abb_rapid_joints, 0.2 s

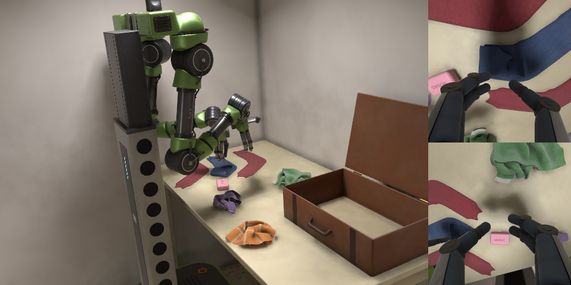R joints -15 -21 142 31 -88 127, 348 -97 191, 17 1 -98, -30 -95 -6, 30, tips 0 -24 145, 12 23 146, -12 23 146. L joints -42 -20 126 -41 -98 -106, 319 105 93, 1 1 -100, 75 66 1, 30, tips 0 24 145, 12 -23 147, -12 -23 147. Torso joints 662. Base. Camera -497 -1692 815, 38 87 -31, 90 -42 -9
T_ROB_R: MoveAbsJ [-14.8,-20.7,142.3,31.0,-88.4,127.4], vmax, fine, tool0;
T_ROB_R: g_MoveTo 30.0;
T_ROB_R: Set_thumb [0.0,-24.3,145.4];
T_ROB_R: Set_index [11.5,22.6,146.4];
T_ROB_R: Set_middle [-11.5,23.0,146.1];
T_ROB_L: MoveAbsJ [-41.8,-20.1,125.9,-40.7,-97.6,-105.7], vmax, fine, tool0;
T_ROB_L: g_MoveTo 30.4;
T_ROB_L: Set_thumb [0.0,24.5,145.1];
T_ROB_L: Set_index [11.5,-23.2,146.6];
T_ROB_L: Set_middle [-11.5,-22.9,146.7];
Set_torso [662.0];
Set_base [0.0,0.0,0.0];

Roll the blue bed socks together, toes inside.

T_ROB_R: g_MoveTo 30.2;
T_ROB_R: Set_thumb [0.0,-24.7,145.6];
T_ROB_R: Set_middle [-11.5,23.1,146.1];
T_ROB_L: MoveAbsJ [-51.0,-22.1,122.1,-44.5,-97.1,-96.8], vmax, fine, tool0;
T_ROB_L: g_MoveTo 25.0;
T_ROB_L: Set_thumb [0.0,22.3,145.1];
T_ROB_L: Set_index [11.5,-20.4,146.6];
T_ROB_L: Set_middle [-11.5,-20.1,146.6];
Set_base [0.0,0.1,0.0];
